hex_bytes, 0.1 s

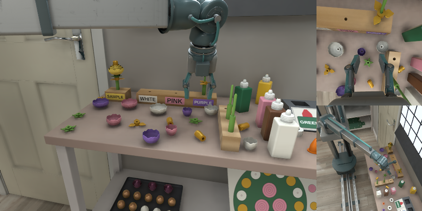R 115 196 567, 4 94 34, 99 0 -11, 52. Base. Camera 1077, -1 38 92, 100 1 0

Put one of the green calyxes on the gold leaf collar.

7A27E880E836800768759800800800
